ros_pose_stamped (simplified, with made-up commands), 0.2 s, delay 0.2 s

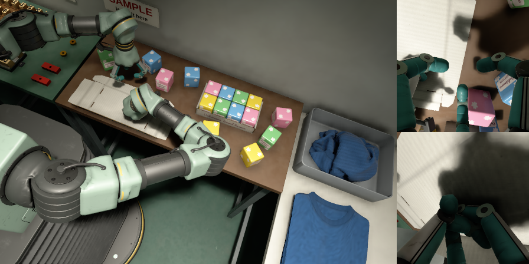R 425 -109 -8, 15 43 -89, -83 -44 -35, 38, tips 0 30 92, -18 -11 121, 16 -25 105. L 532 -58 71, -7 4 -100, 76 65 -3, 44, tips 0 30 132, 26 -15 132, -26 -15 132. Base. Camera 5 -469 907, 44 8 -90, 36 -93 9
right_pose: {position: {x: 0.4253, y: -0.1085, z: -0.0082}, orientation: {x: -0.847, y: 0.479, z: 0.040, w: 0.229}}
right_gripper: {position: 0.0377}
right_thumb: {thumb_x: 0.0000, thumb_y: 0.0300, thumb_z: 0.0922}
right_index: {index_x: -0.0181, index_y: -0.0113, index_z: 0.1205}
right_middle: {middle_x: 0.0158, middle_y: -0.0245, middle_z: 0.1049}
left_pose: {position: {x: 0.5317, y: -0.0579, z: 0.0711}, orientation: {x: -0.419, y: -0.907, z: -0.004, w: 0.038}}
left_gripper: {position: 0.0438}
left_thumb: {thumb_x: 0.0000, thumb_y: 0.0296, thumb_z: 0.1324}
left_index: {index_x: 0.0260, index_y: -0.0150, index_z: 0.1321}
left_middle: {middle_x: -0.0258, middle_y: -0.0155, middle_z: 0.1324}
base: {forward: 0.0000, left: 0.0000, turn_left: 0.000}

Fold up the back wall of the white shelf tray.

right_pose: {position: {x: 0.4225, y: -0.1103, z: -0.0263}, orientation: {x: -0.845, y: 0.484, z: 0.047, w: 0.224}}
right_gripper: {position: 0.0215}
right_thumb: {thumb_x: 0.0000, thumb_y: -0.0003, thumb_z: 0.1271}
right_index: {index_x: 0.0119, index_y: 0.0190, index_z: 0.0294}
right_middle: {middle_x: 0.0028, middle_y: 0.0030, middle_z: 0.0294}
left_pose: {position: {x: 0.5392, y: -0.0611, z: 0.0108}, orientation: {x: -0.375, y: -0.926, z: -0.009, w: 0.041}}
left_gripper: {position: 0.0442}
left_thumb: {thumb_x: 0.0000, thumb_y: 0.0293, thumb_z: 0.1324}
left_index: {index_x: 0.0259, index_y: -0.0149, index_z: 0.1320}
left_middle: {middle_x: -0.0257, middle_y: -0.0154, middle_z: 0.1323}
base: {forward: 0.0002, left: -0.0001, turn_left: 0.000}
